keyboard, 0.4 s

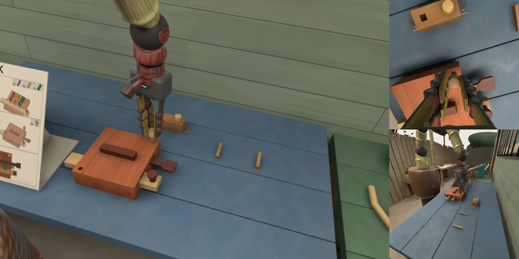R -78 546 613, 0 100 0, 86 0 -51, 20. Camera 1450, 4 66 75, 100 -7 0

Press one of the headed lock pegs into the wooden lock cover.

> f8 x10
